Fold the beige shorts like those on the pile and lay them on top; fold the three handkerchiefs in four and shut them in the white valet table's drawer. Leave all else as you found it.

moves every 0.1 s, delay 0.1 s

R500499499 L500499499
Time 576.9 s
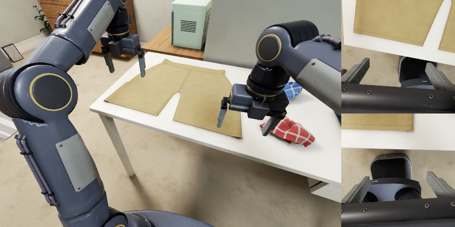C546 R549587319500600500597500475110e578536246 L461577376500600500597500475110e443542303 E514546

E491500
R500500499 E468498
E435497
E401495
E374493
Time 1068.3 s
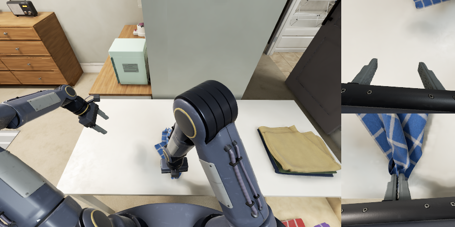C548 R503687318500600500600500507003e515554299 L421655367541591507516500401079e393566293 E500549

hold
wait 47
R501500499500500500510
hold
hold
hold
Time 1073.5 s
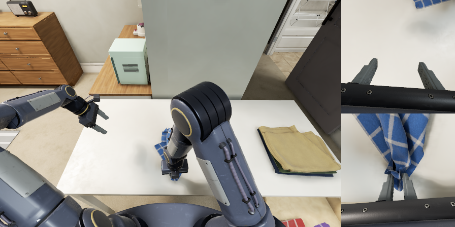C548 R504691318500600500600500507017e514556301 L421655367541591507516500401079e393566293 E500549

hold
hold
R500499500500500500510
hold
R501499499501500500504
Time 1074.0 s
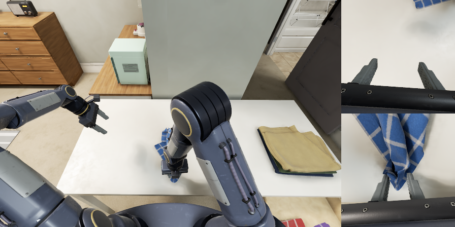C548 R504690318500600500600500507037e514556301 L421655367541591507516500401079e393566293 E500549

R501498499
R501495499
R501490499
R501484499
R501477499
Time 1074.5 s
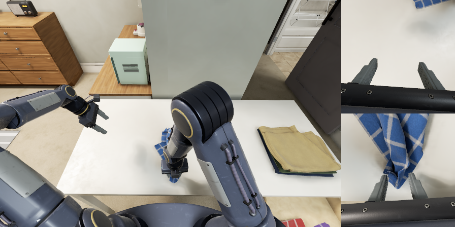C548 R504689318500600500600500507041e514554299 L421655367541591507516500401079e393566293 E500549

R502471500500500500503
R505469504500497500500
R510469509501493500509
R515474515503488501500
R518478518503485501507
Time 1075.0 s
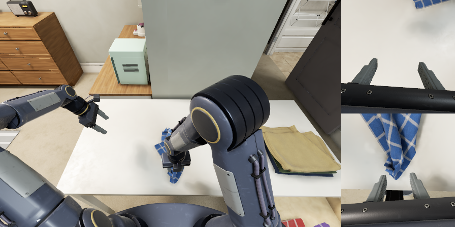C548 R506674321500600501599500512050e523545290 L421655367541591507516500401079e393566293 E500549

R520482520503485501500
R521483522504484501507
R521485523504483501500
R522486524504481501507
R522487523504482502500
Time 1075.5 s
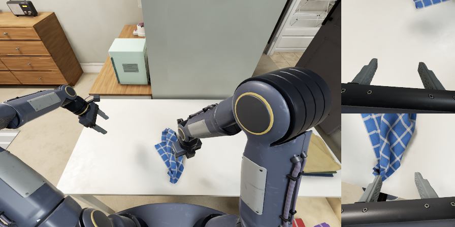C548 R516664332497600507592500540064e539540289 L421655367541591507516500401079e393566293 E500549

R523488524504482502507
R523489524503482502500
R522490523503482502507
R523489524503482503500
R522490523503482503506
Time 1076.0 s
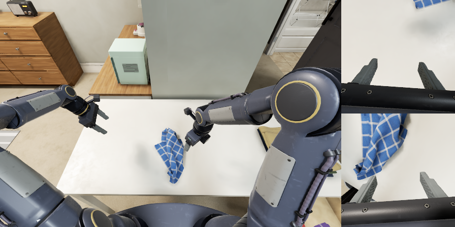C548 R527658345490599511573500568085e555541292 L421655367541591507516500401079e393566293 E500549

R521491521503483503500
R518493519502485503500e516506506
R512495512501491502500e508504504
Re502502502
hold
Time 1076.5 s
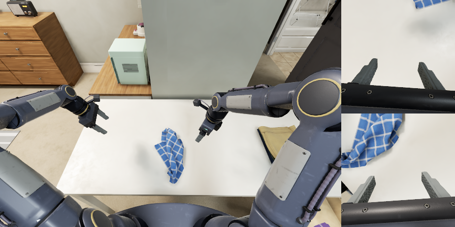C548 R536654355482598511553500585091e566544294 L421655367541591507516500401079e393566293 E500549

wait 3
R500500499
hold
R500500499
hold
hold
L512502498500504502497
